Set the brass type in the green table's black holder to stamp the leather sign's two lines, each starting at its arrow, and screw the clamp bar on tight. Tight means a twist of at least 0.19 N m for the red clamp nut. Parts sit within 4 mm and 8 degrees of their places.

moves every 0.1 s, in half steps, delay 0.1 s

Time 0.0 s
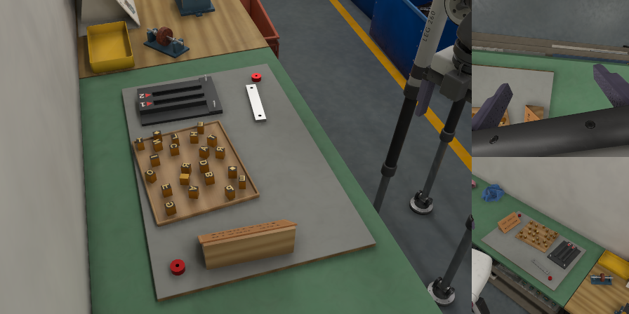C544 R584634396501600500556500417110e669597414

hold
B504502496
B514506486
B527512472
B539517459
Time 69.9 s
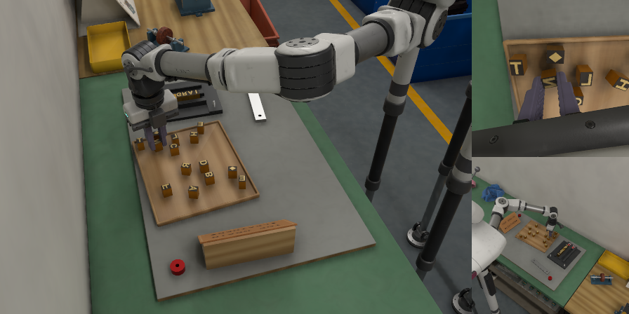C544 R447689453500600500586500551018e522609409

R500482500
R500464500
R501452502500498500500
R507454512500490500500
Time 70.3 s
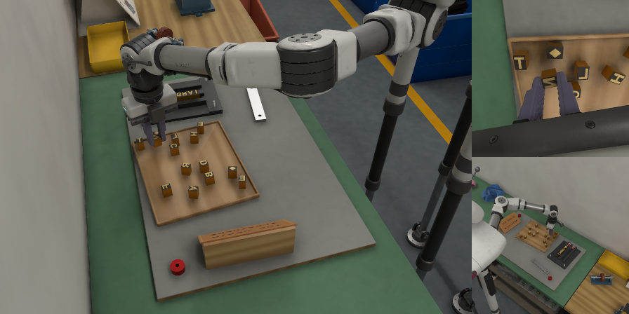C544 R447683453500600500586500552018e523605409

R516466525500478500500
R527482551502458499500
R537492575502442499500
R548500593500434500500
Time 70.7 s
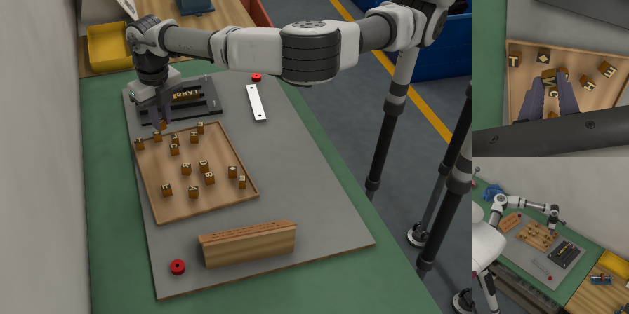C544 R452678464500600500567500574018e523600411

R556500603500430500500
R559500608501426498500
R557500608501426498500
R552504602501428498500
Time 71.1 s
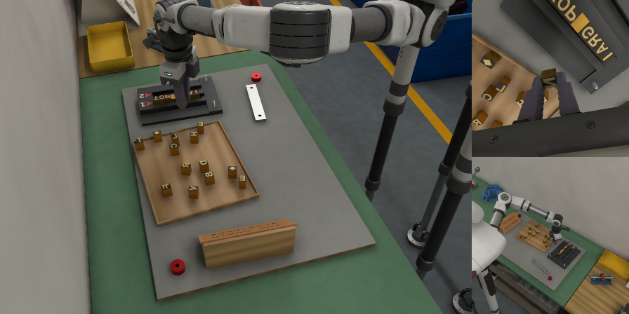C544 R464678486500600500521500598018e518594419

R548506588502432499500
R535508566502446501500
R521506541500462500500
R511504520501480498500
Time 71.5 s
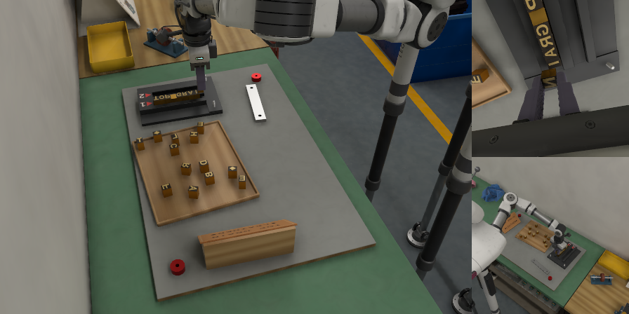C544 R472679501500600500481500598018e514591427

R504502507
R499502502500498500500
R500500500
hold
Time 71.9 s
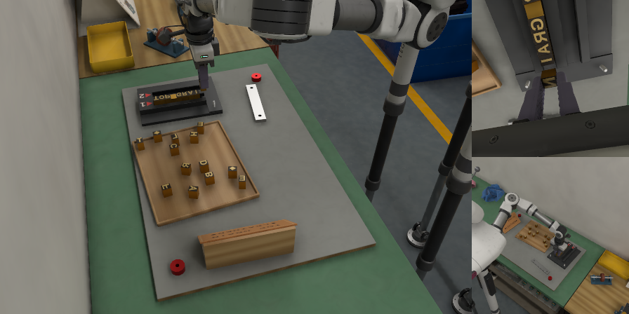C544 R472680502500600500477500597018e513592428

hold
R498514499
R498526499
R498530499
R498526499
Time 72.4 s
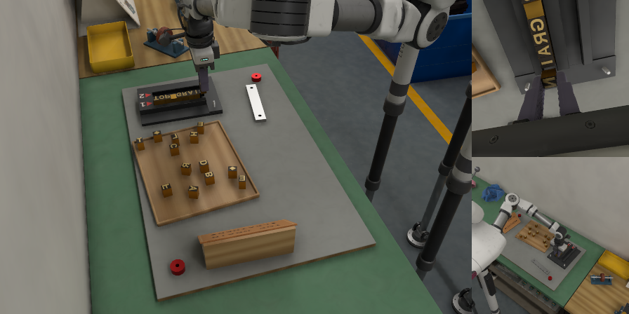C544 R472683502500600500478500597018e512594428

R498522499
R496514499
R498506499
R500502500
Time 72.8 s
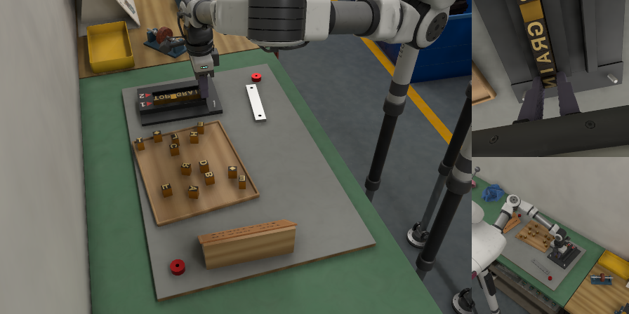C544 R471687502500600500478500597018e511596428

hold
hold
R500502500500500500510
hold
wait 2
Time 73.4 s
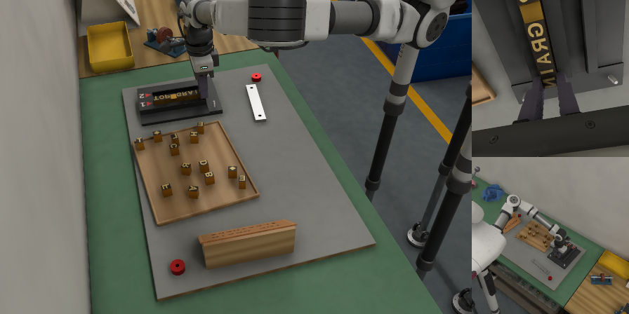C544 R471687502500600500478500597027e511596428

hold
hold
R500496500
R500492500
R501482498
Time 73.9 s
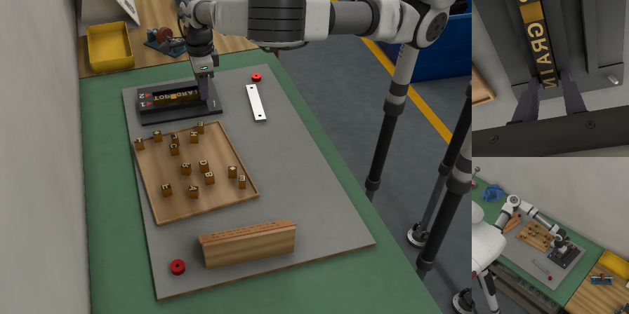C544 R471687502500600500478500597028e512595428

R499470498500504500500
R491470487500516500500
R481480472500536500500
R467492449500560500500
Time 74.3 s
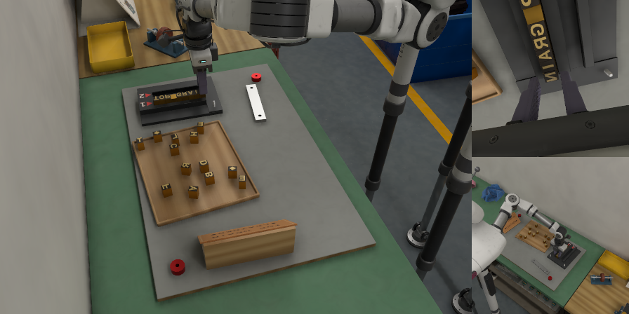C544 R470682500500600500486500599028e514593426

R451498424500584500500
R439500406500596500500
R433500398499598502500
R435502400499598502500
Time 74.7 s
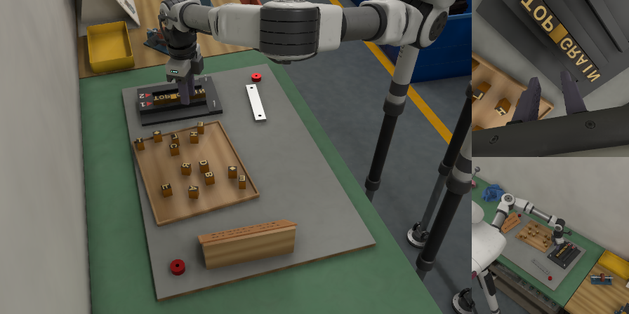C544 R459681483501600500546499589028e518599417

R438506403499598502500
R448508419499588502500
R464512444499568502500
R480510469498546501500
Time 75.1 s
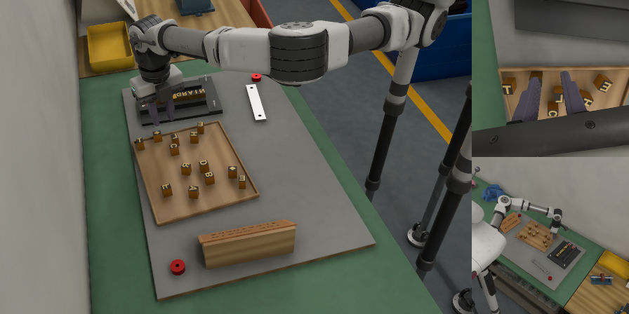C544 R447682464500600501591500542028e520606413

R490504485498522499500
R497500495500506500500
hold
hold
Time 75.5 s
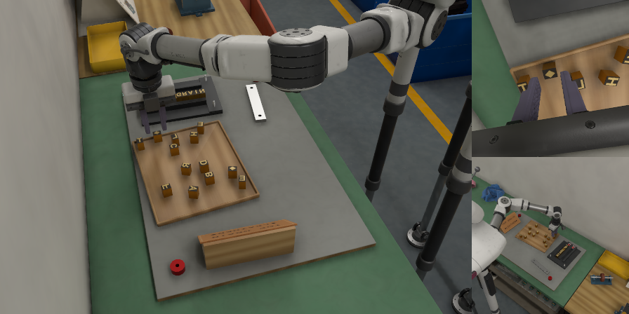C544 R446683461500600500596500528028e520607413

hold
R499512502
R499524502500500500496
R500528500
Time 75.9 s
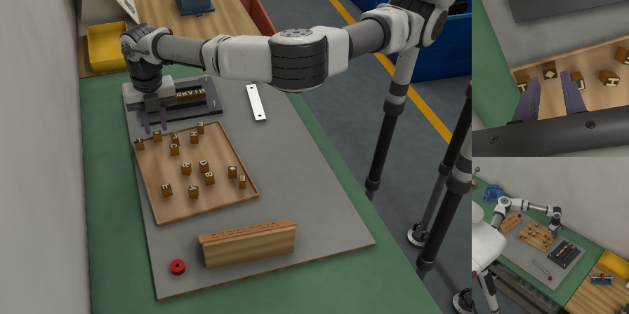C544 R446685461500600500596500528028e519608413

R500524500
R500514500
hold
hold
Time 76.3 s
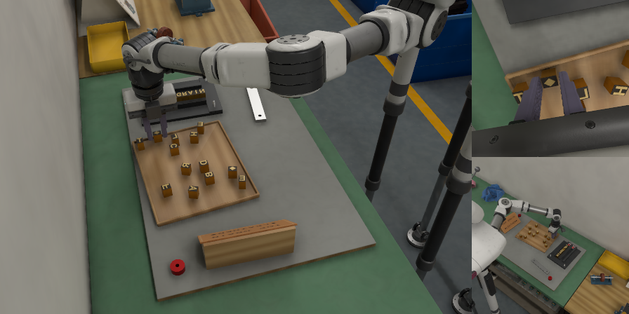C544 R446689461500600500596500528024e519610413

R500500500500500500476
hold
hold
hold
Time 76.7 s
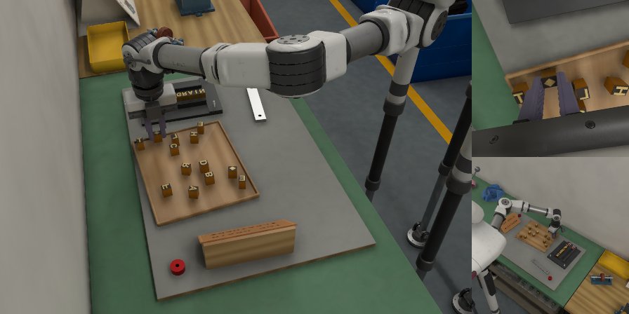C544 R446689461500600500596500528018e519610413

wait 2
R500492500
R500484500
R500466500
R499452504500496500500
R498454514500482500500
